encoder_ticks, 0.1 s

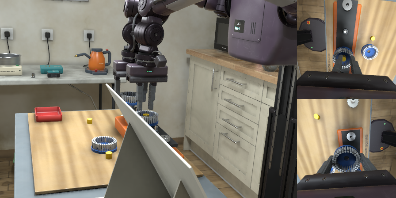R joints 103 23 -113 96 -71 10 73, 480 -84 133, 0 0 -100, -100 1 0, 75. L joints 103 16 -111 94 -72 11 77, 472 35 142, 0 0 -100, 100 -1 0, 23. Torso joints 787. Base. Camera 828 1040 435, -33 -91 -25, -94 33 5
3218,2314,767,3144,1237,2156,2878,75,3225,2226,782,3116,1231,2176,2924,23,787,0,0,2048

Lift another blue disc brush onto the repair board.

3222,2316,731,3046,1253,2191,2780,66,3223,2219,785,3116,1231,2176,2930,23,787,0,0,2048
